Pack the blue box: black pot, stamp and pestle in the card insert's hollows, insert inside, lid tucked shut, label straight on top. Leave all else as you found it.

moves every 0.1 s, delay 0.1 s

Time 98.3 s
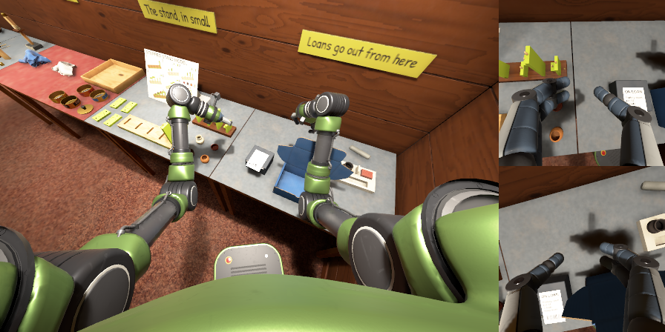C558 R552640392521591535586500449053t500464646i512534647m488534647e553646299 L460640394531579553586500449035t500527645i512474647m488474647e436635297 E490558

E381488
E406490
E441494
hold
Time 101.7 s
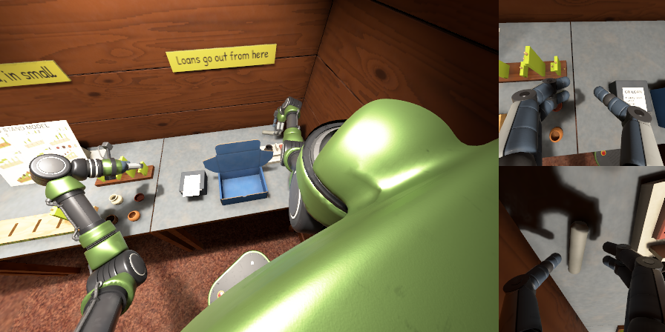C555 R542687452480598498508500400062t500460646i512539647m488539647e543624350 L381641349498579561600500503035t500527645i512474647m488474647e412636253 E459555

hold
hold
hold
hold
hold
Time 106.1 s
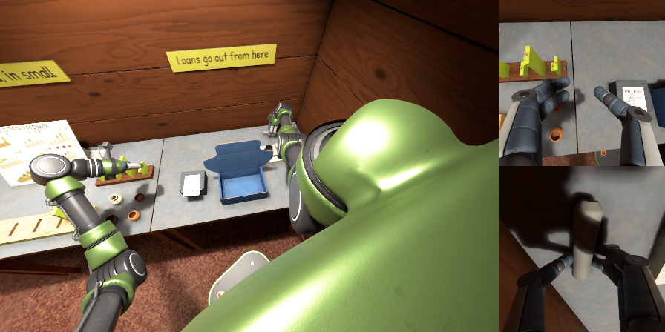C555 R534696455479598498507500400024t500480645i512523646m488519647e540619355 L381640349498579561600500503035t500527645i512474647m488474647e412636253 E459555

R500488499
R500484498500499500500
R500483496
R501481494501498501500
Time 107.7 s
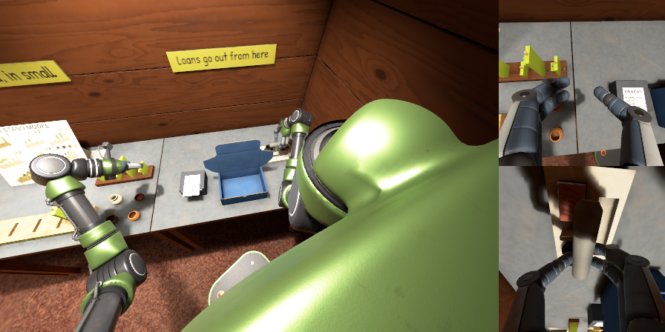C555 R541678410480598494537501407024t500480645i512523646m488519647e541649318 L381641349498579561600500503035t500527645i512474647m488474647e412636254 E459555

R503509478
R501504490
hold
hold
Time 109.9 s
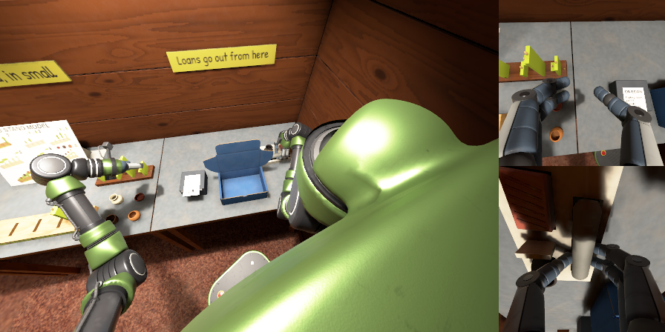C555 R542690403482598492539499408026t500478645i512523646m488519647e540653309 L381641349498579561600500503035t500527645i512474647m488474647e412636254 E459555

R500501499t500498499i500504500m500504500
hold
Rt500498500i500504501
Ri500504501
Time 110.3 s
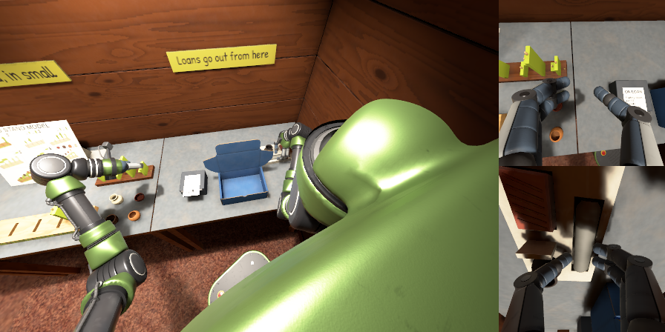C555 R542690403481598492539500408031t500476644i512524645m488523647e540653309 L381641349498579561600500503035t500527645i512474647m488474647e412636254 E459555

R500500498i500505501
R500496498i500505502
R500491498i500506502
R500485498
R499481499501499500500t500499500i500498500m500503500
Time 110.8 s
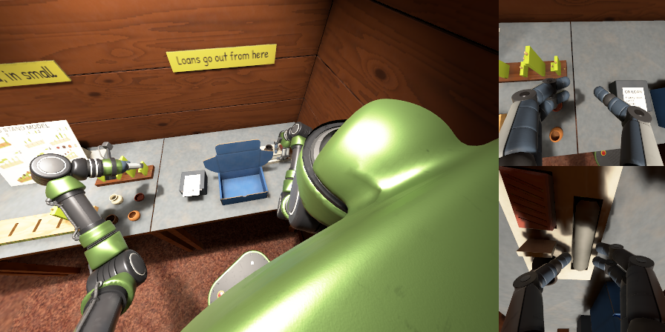C555 R542689402481598492539500408034t500475645i512529647m488523647e540653309 L381641349498579561600500503035t500527645i512474647m488474647e412636254 E459555

R497478498502498499500i500496500
R493475498503496498500t500498501m500502500
R488470498504493496500
R482465498506490494500
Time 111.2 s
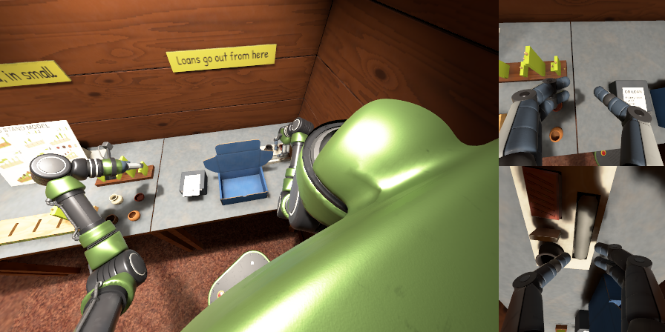C555 R540681402483598494542501409035t500474645i512526647m488526647e540653309 L381641349498579561600500503035t500527645i512474647m488474647e412636254 E459555

R473460499508485492500
R464457500511481490500
R457456500512478489500
R453457500513476488500
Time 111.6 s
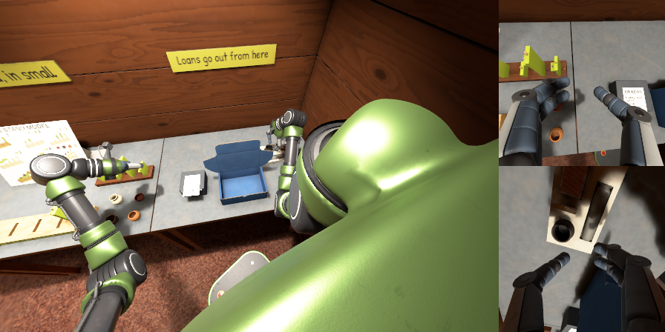C555 R530667403495600503559505420036t500473646i512526647m488526647e537653311 L381641349498579561600500503035t500527645i512474647m488474647e412636254 E459555

R451459500514475487500
R450461500514475487500
R450462499514475487500
R451463498514476488500
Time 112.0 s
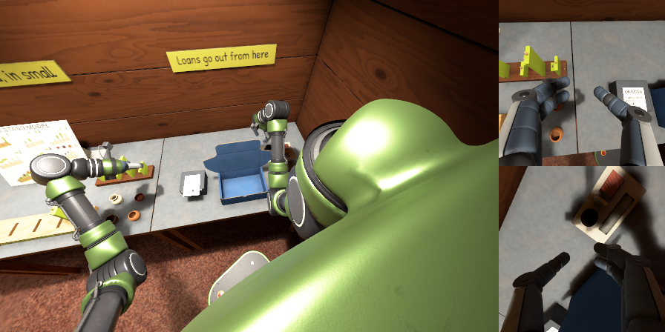C555 R513652404508598520582505443036t500473646i512526647m488526647e531652314 L382641349498579561600500503035t500527645i512474647m488474647e412636254 E459555

R457467498513479489500
R465474498510483491500
R479484498506489495500
R491492499
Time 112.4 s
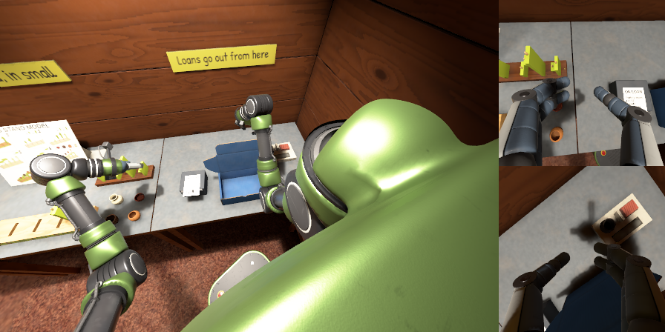C555 R499641404514592537594500465036t500473646i512526647m488526647e524650317 L382641349498579561600500503035t500527645i512474647m488474647e412636254 E459555

hold
hold
hold
hold
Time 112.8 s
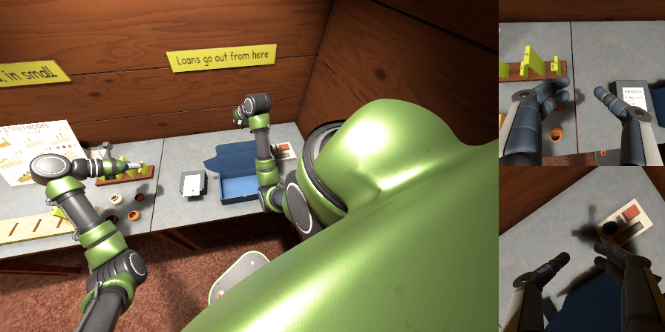C555 R497640404513591538595500468036t500473646i512526647m488526647e523649317 L382641349498579561600500503035t500527645i512474647m488474647e412636254 E459555

hold
hold
R501500499
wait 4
R500495499e499495501 L500495499e499494501
R500487499e499487501 L500487499e499487501
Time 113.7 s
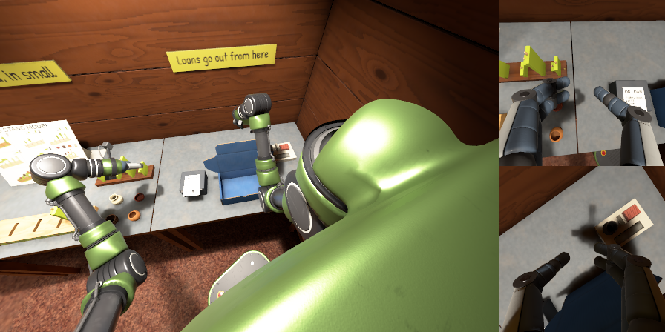C555 R497641404513591538595500468036t500473646i512526647m488526647e523649317 L382641349498579561600500503035t500527645i512474647m488474647e412636254 E459555

R500478499e499479502 L500477499e499479501
R500470498e498474503 L501471498e498474502
R500468498e498473504 L501469498e498472502
R500470498e499473503 L500471498e498473502
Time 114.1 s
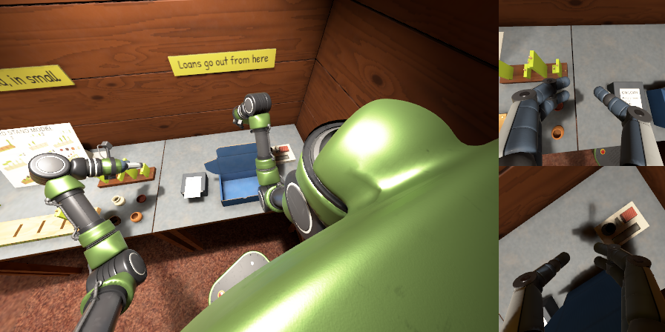C555 R497640404513591538595500468036t500473646i512526647m488526647e523649318 L382640349498579561600500503035t500527645i512474647m488474647e412636254 E459555

R500474499e499475501 L500473499e499474501
R500475499e499475501 L500475499e499474501
R500476499e499475500 L500475499e499475501
R501479499e500477498 L500479499e500476500
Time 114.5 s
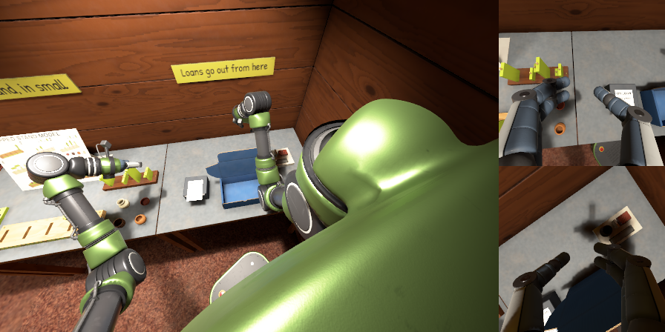C555 R497639404513591538595500468036t500473646i512526647m488526647e522649318 L382639349498579561600500503035t500527645i512474647m488474647e412635254 E459555

R501487498e501482496 L501487498e501482499
L501495498
hold
L500499499
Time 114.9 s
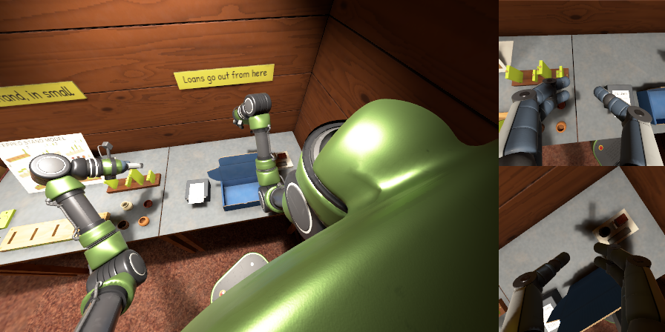C555 R497641404513591538595500468036t500473646i512526647m488526647e523650317 L382641349498579561600500503035t500527645i512474647m488474647e412636254 E459555

hold
R500498499
hold
B498499494
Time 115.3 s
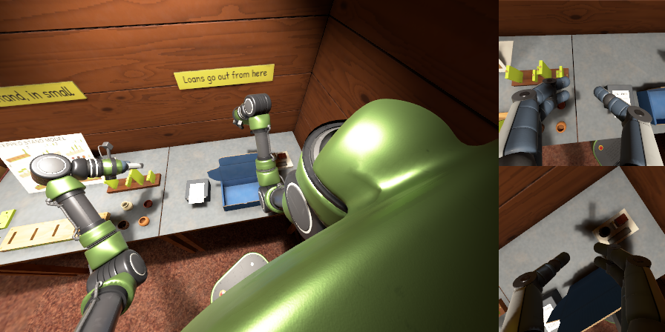C555 R497641404513591538595500468036t500473646i512526647m488526647e523650317 L382641349498579561600500503035t500527645i512474647m488474647e412636253 E459555

B494499482
B489499466
B485498451
B481498440
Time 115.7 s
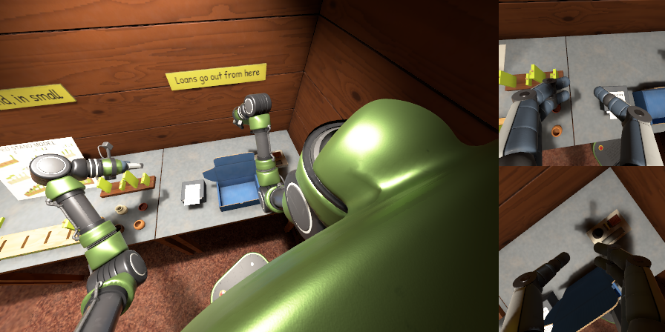C555 R498641404513591538595500468036t500473646i512526647m488526647e524650316 L382641349499579561600500502035t500527645i512474647m488474647e414636253 E459555

B479498434
B479498432
B480498435
B482498441
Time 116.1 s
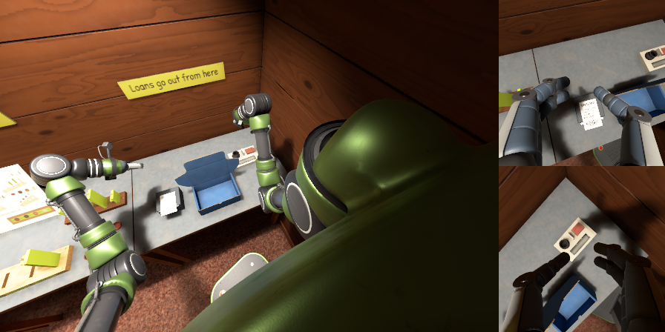C555 R497641404513592538595500468036t500473646i512526647m488526647e522650317 L382640349498579561600500502035t500527645i512474647m488474647e412636253 E459555

B485498451
B489499465
B494500481
hold
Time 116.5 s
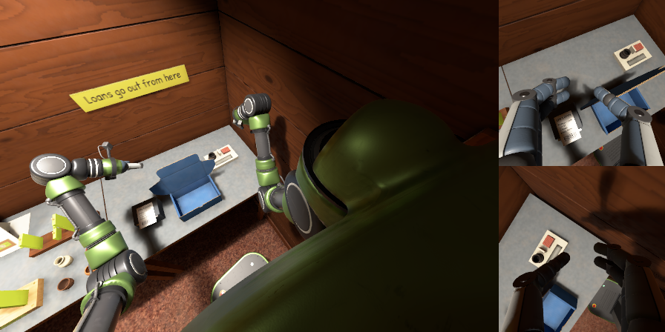C555 R497641404513592538595500468036t500473646i512526647m488526647e522650317 L381640349498579561600501503035t500527645i512474647m488474647e411636254 E459555

hold
hold
hold
hold
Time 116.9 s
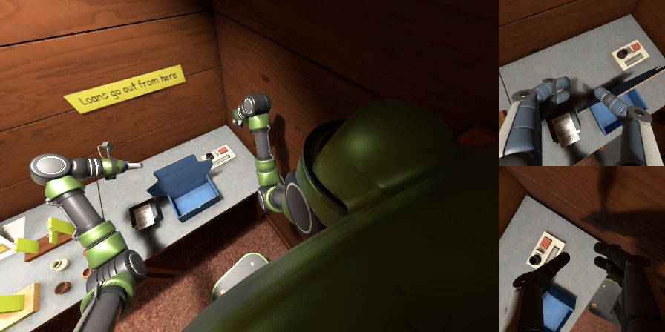C555 R497641404513591538595500468036t500473646i512526647m488526647e523649317 L382641349498579561600500503035t500527645i512474647m488474647e413636254 E459555

hold
hold
hold
hold
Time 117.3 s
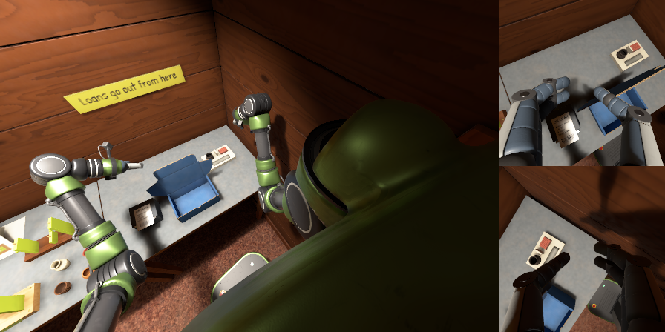C555 R497640404513591538595500468036t500473646i512526647m488526647e523650317 L382640349498579561600500503035t500527645i512474647m488474647e412636254 E459555

E508500
E532501
E566501
E596502
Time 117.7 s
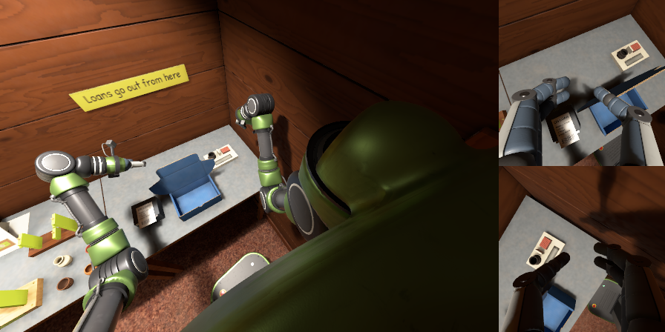C555 R504641404515591538593500464036t500473646i512526647m488526647e526650316 L386640354501579561600500499035t500527645i512474647m488474647e413636257 E461555

E612502
E609502
E588502
E554501
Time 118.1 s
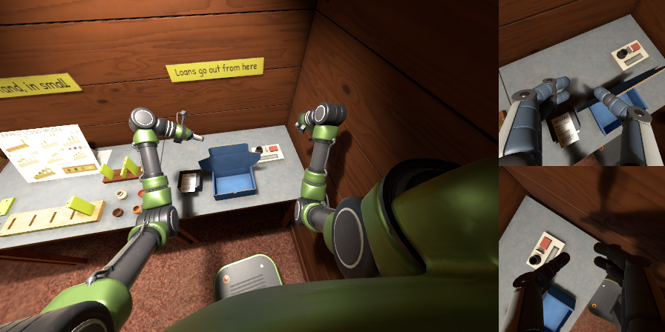C556 R576640386529591528569500428036t500473646i512526647m488526647e559649297 L448640390527579555590500456035t500527645i512474647m488474647e431636291 E486556

hold
hold
hold
hold
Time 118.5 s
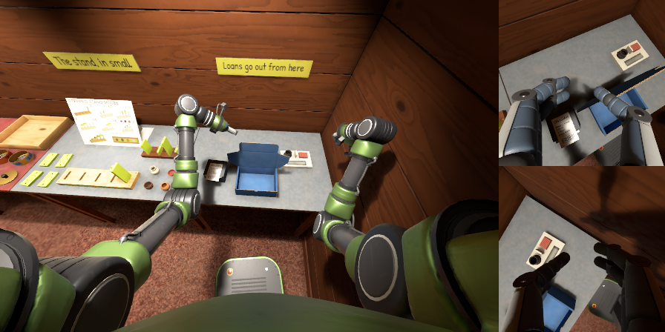C556 R603640369534591522555500416036t500473646i512526647m488526647e569649285 L478640397536579549580500440035t500527645i512474647m488474647e443636303 E497556

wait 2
R495509506500496500500t500502500i500498500m500498500
R490520514500491500500
R484533524501486500500
R481541530501483499500
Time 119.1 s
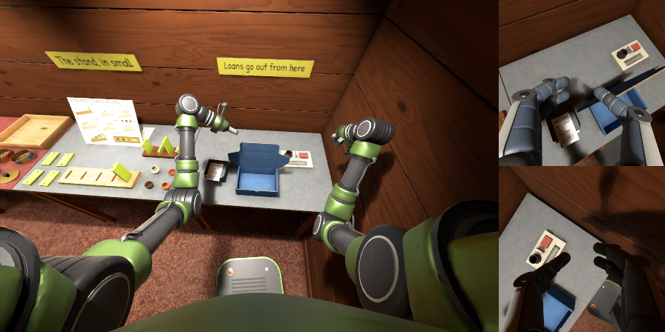C556 R602643371533592523558500419033t500475646i512525647m488524647e569650284 L478640397536579549580500440035t500527645i512474647m488474647e443636303 E497556

R478546534501481499500
R478547534501480500500
R478547534502480500500
R478547534502480500500
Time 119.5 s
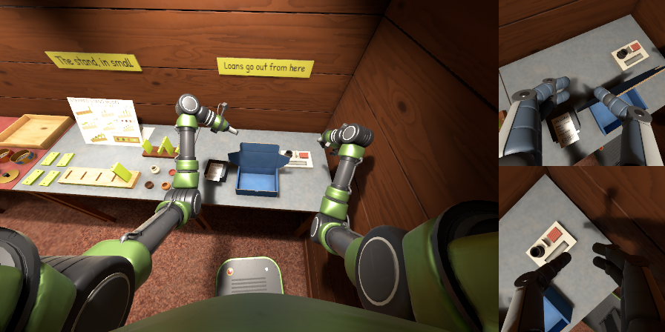C556 R595659383528591531575500434032t500475646i512524647m488524647e567650283 L478640397536579549580500440035t500527645i512474647m488474647e443636303 E497556

R478547535502480500500
R478546535501480500500
R478546535501480500500
R478546535501480500500
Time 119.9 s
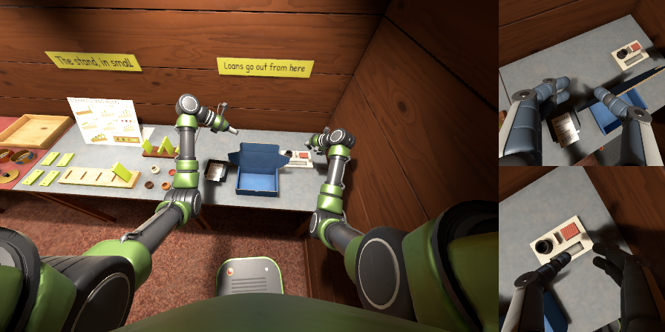C556 R587677397519591538589500454032t500475646i512524647m488524647e566648288 L478640397536579549580500440035t500527645i512474647m488474647e443636303 E497556

R479546534502481500500
R480543532502482500500
R483536527501484500500
R486527521501488500500
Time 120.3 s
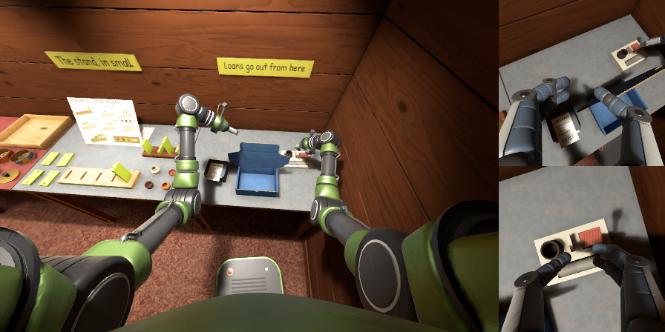C556 R579694409510590542597500476032t500475646i512524647m488524647e568642298 L478640397536579549580500440035t500527645i512474647m488474647e443636303 E497556

R491515512501493500500
R496506504
hold
hold
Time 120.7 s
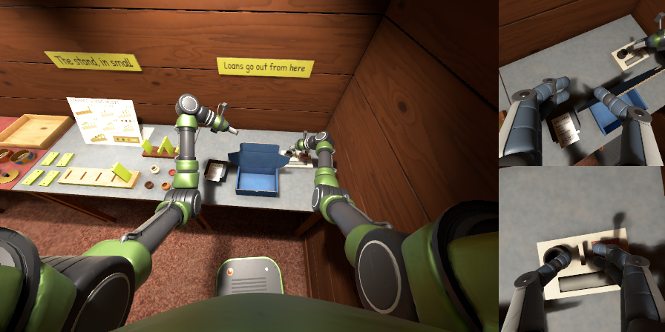C556 R576702415505590544599500487032t500475646i512524647m488524647e569636306 L478640397536579549580500440035t500527645i512474647m488474647e443636303 E497556

hold
hold
hold
R499504499500499500500t500506500i500494500m500494500
R499509498
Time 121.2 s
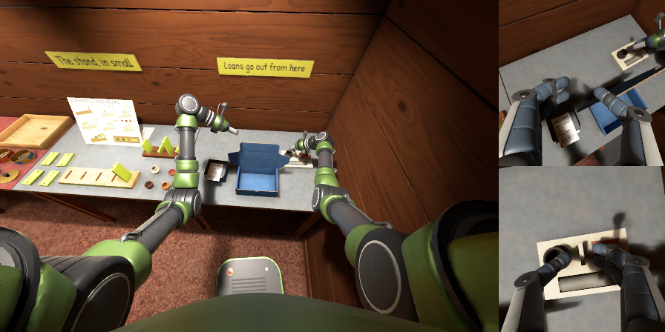C556 R576702415505590544599500487032t500475646i512524647m488524647e569636306 L478640397536579549580500440035t500527645i512474647m488474647e443636303 E497556

R499514498t500506500i500494500
R499517498t500506500i500494500m500494500
R499516499t500506500i500494500m500494500
R499512499t500506500i500494500m500494500
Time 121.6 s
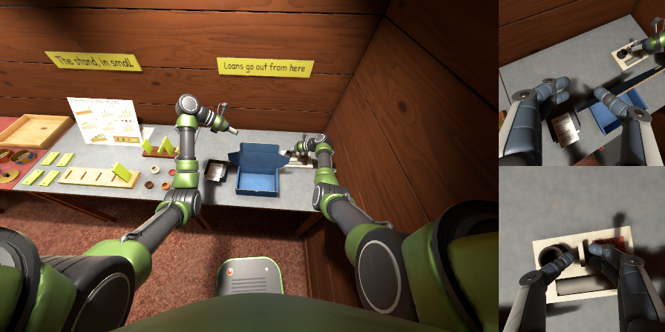C556 R576707415505590544599500488019t500482646i512518647m488518647e569635307 L478640397536579549580500440035t500527645i512474647m488474647e443636303 E497556

R500506499t500506500i500494500m500494500
R499503498t500505500i500494500m500494500
Rt500501500i500494500m500494500
Ri500493499m500499499
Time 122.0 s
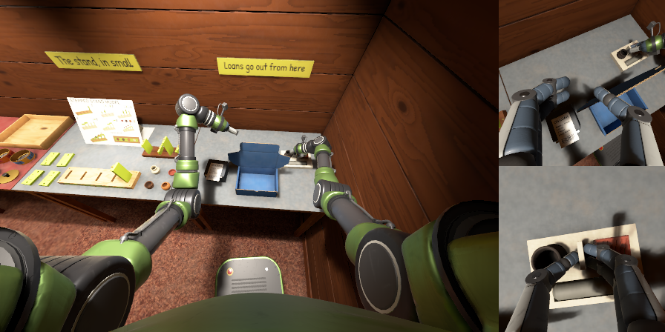C556 R576710415504590544599501488006t500489646i512511647m488512647e570634309 L478640397536579549580500440035t500527645i512474647m488474647e443636303 E497556

Rt500506497i500495497m500494497
Rt500516492i500489494m500488494
R499500498t500524487i500483491m500482491
Rt500524487i500482491m500480491
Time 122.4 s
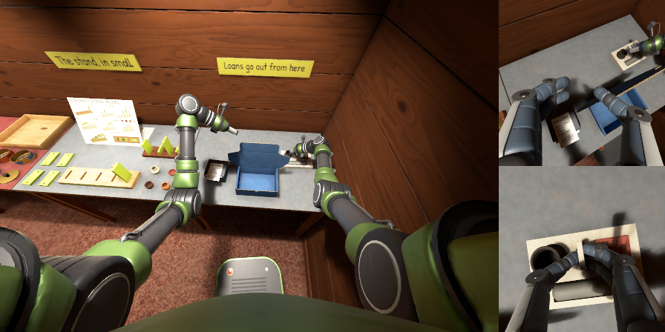C556 R576710415505590544599501488003t500490645i512509647m488510647e569634309 L478640397536579549580500440035t500527645i512474647m488474647e443636303 E497556

hold
R500498498
R500495498
R500490498
R500484497
R500479496
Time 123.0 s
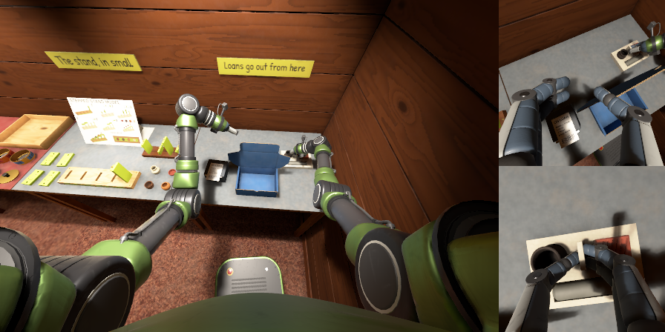C556 R576709415505590543599500488002t500490645i512509647m488510647e569635308 L478640397536579549580500440035t500527645i512474647m488474647e443636303 E497556

R500477491
R501475483499499499500
R502476470
R503477458498499498500
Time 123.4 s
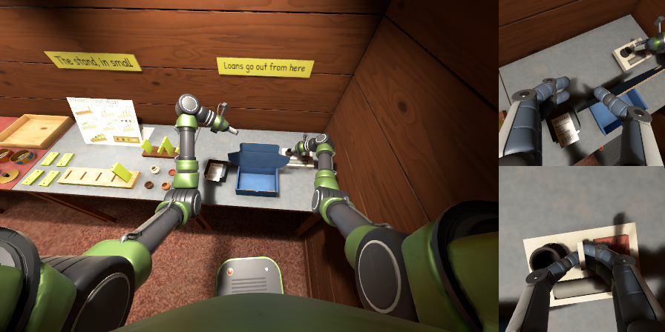C556 R576702412505590543599500489002t500490645i512509646m488510647e568639303 L478640397536579549580500440035t500527645i512474647m488474647e443636303 E497556

R504481447498499498500
R504483442498499498500
R503486438497499498500
R500486438497499498500
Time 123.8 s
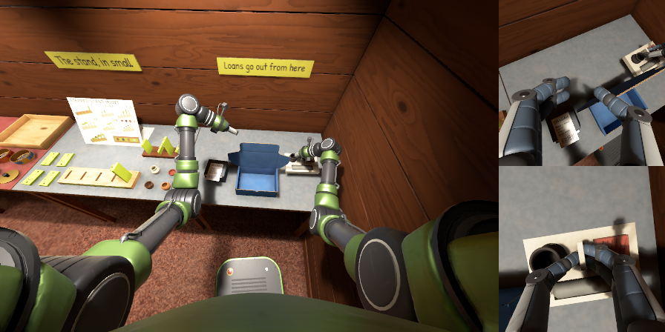C556 R578696395506591542599498490002t500490645i512509646m488510647e566649287 L478640397537579549580500440035t500527645i512474647m488474647e443636303 E497556

R495486438497499498500
R489484441497500499500
R478480447497500499500
R467476456
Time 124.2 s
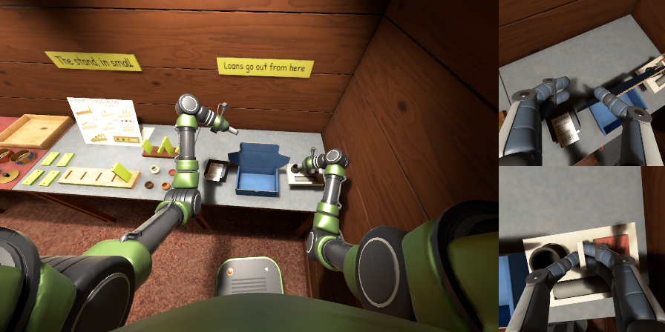C556 R576691374507592539600496491002t500490645i512509646m488510647e561655270 L478640397536579549580500440035t500527645i512474647m488474647e443636303 E497556

R454476470498501500500
R445479482t500522488m500480489
R440485493499502500500
R438491499499502500500
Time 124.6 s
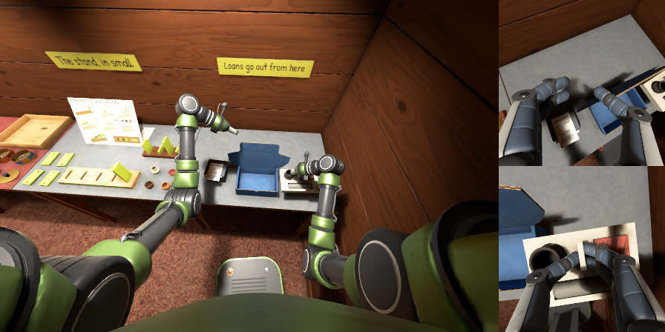C556 R562683362508592538599495490002t500490645i512509646m488510647e556658259 L478640397536579549580500440035t500527645i512474647m488474647e443636303 E497556

R437496503499502500500
R437499506
R438502509499501500500
R440504513500501500500
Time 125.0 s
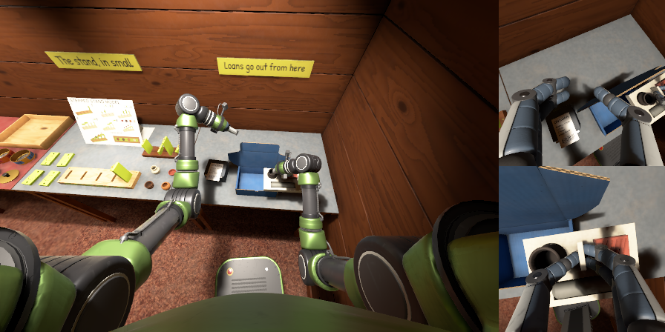C556 R539682363510593536599494488002t500490645i512509646m488510647e553658258 L478640397536579549580500440035t500527645i512474647m488474647e443636303 E497556

R444507516500501500500
R449508518500501500500
R459508517
R470506514
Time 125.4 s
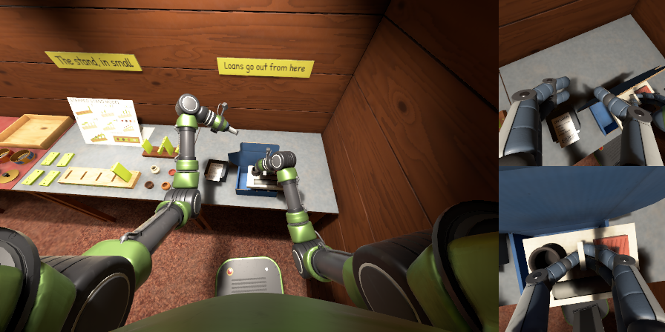C556 R519685368511593536599494486002t500490645i512509646m488510647e549657265 L478640397536579549580500440035t500527645i512474647m488474647e444636303 E497556

R483503508501500500500
hold
hold
hold
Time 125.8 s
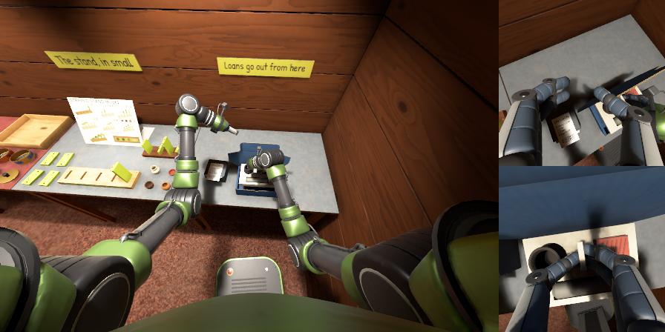C556 R511687372511593536599493486002t500490645i512509646m488510647e547655269 L478640397537579549580500440035t500527645i512474647m488474647e444636303 E497556

hold
R500498499499500500500
hold
R500498499
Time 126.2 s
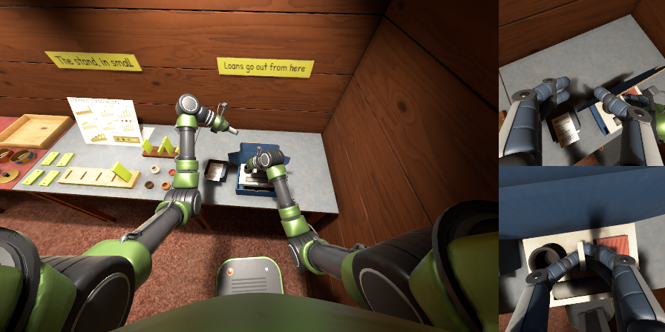C556 R511687373511593536599494486002t500490645i512509646m488510647e547656269 L478640397537579549580500440035t500527645i512474647m488474647e444636303 E497556

hold
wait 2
R501501499500500501500
R501506499
R501514498500500501500
